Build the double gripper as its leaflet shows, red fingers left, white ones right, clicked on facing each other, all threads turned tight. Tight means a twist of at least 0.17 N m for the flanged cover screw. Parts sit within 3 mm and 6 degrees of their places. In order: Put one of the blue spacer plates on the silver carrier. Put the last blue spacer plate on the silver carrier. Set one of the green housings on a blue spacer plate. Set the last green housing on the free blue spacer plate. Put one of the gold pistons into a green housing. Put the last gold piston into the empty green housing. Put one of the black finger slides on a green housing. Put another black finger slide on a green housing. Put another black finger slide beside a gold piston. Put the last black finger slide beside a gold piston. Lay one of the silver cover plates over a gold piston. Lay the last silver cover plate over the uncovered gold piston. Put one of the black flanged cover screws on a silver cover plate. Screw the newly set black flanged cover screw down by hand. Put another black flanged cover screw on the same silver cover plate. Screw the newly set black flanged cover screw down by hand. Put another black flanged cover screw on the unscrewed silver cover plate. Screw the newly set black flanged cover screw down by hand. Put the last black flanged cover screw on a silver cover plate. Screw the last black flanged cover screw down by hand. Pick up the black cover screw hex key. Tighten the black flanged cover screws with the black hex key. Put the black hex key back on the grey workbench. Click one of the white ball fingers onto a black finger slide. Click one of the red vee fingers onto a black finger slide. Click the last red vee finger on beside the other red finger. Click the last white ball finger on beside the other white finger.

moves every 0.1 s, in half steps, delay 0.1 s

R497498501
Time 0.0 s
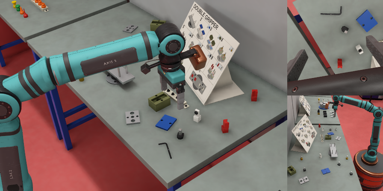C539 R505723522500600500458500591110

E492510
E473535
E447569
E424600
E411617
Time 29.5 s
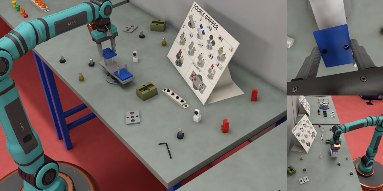C539 R436755652500600500418500443056

hold
hold
R499516497
R499536497
R499554497
R499560497
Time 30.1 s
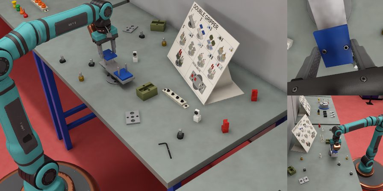C539 R436758652500600500418500443056

R499554497
R499542497
R499524497
hold
hold
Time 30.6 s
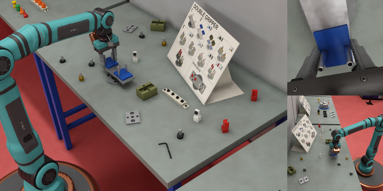C539 R436768652500600500418500443056

hold
R499500497500500500520
hold
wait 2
R498488499
R498472499
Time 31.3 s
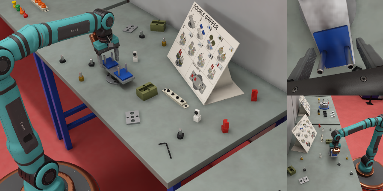C539 R436769652500600500418500443076

R498454499
R498442499
R498434499
R498430499
R510434485500506500500
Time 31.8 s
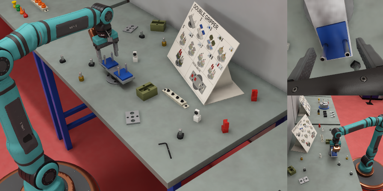C539 R436760652500600500418500443076

R528444463500516500500
R554460432500534500500
R577478404500556500500
R593494386500574500500
R601506376500584500500
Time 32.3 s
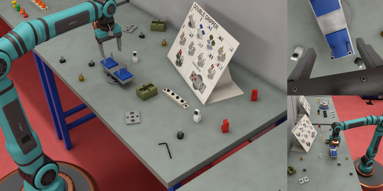C539 R442750644500600501410500456076

R602512371498586499500
R602516370498586500500
R603518370498586500500
R605520369498588498500
R604522370498588498500
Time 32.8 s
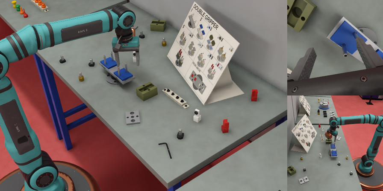C539 R463753619499600501401499513076

R605524370498588499500
R603530374497586499500
R600540378497586499500
R584548394499574498500
R561552421499552499500
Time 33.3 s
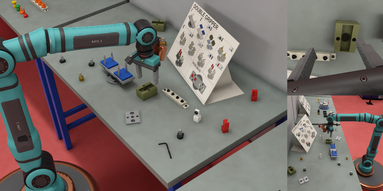C539 R484758594499600501426499567076

R535544451499528499500
R515528477
hold
hold
hold
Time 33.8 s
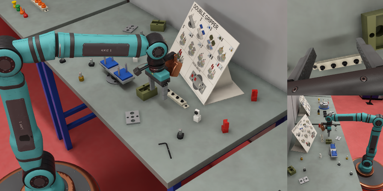C539 R492766583499600501443499582076

hold
hold
R496498502
R495498504
hold
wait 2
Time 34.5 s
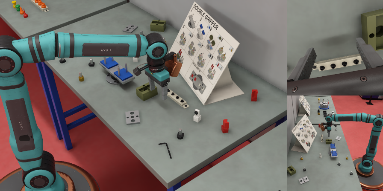C539 R492766584500600500443500582076

hold
R485498521
R469498544
R447498577
R433498594
R435498591
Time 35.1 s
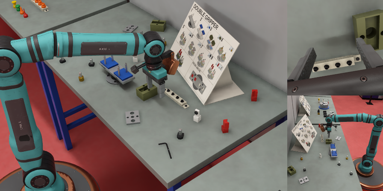C539 R489766589500600500443500582076

R446496575
R468496546
hold
R493498507
hold
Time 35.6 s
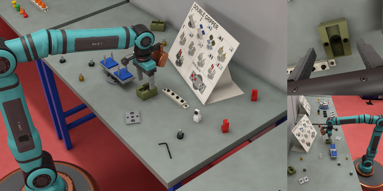C539 R479766603500600500443500582076

hold
R498498499
hold
hold
R499498497
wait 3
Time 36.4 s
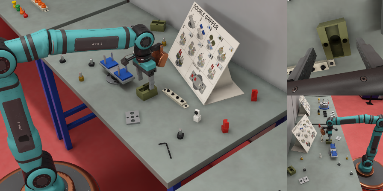C539 R479766603500600500443500582076

hold
R497518501
R497538501
R497550501
R498548499
R498536499
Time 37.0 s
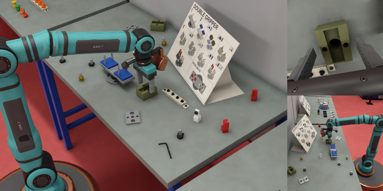C539 R479772603499600500443500582076

R498526499
hold
hold
hold
R497498501499500497460
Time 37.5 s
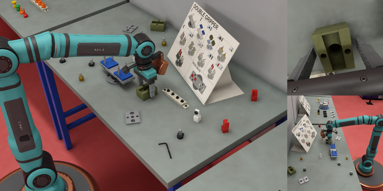C539 R479776603500600500443500582076

R497498501498500499460
R497498501500500500460
R498498499500500500460
R500498500500500500490
R500498500500500500490
R500498500500500500490
